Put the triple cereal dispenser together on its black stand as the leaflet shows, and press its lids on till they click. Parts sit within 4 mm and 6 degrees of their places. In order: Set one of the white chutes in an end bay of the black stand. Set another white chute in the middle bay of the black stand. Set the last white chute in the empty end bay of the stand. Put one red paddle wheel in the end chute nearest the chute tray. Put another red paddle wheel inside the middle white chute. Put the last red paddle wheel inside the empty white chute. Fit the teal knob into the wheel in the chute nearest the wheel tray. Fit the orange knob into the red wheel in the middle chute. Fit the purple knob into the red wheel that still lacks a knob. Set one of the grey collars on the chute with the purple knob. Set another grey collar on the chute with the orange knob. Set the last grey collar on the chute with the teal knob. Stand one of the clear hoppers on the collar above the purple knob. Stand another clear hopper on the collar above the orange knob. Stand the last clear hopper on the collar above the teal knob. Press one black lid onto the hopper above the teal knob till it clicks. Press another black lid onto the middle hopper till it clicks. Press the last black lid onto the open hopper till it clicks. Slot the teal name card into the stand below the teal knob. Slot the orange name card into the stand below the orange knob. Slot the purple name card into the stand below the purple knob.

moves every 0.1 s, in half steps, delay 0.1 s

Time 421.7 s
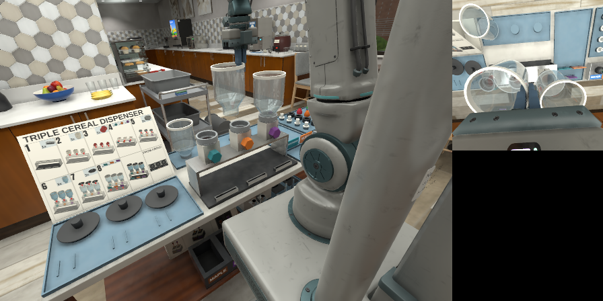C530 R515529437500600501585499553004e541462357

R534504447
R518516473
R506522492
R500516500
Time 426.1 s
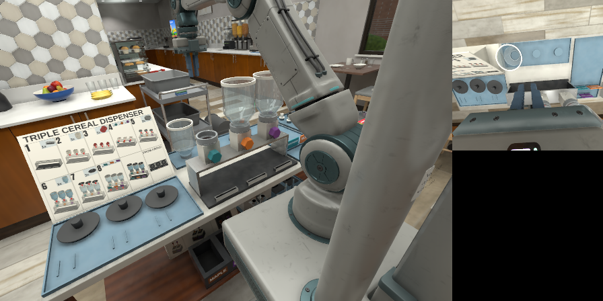C530 R468535458500600499585500553013e515482386

R468584518
R474588515e472528514
R482590512
R486590507
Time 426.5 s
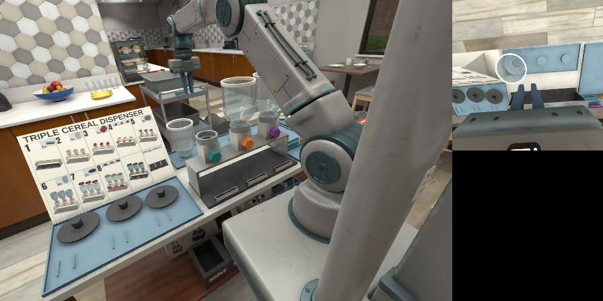C530 R461549462500600500585500553013e509489391

R491590505
R497586503
R497570501
R500546500
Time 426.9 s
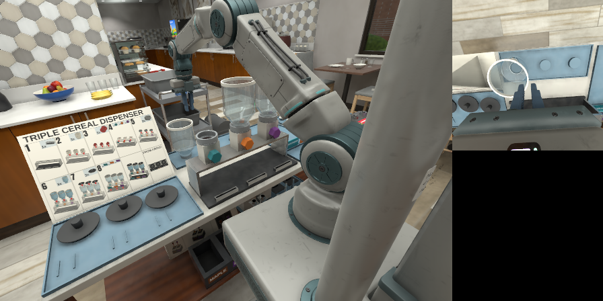C530 R458570464500600500585500553013e506494393

R500522500
hold
hold
hold
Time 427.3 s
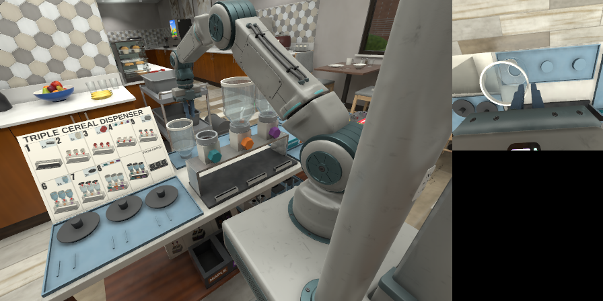C530 R458576464500600500585500553013e505495394

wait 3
R500514500
R501530503
R501544503501500498500
R501546503
R500540500
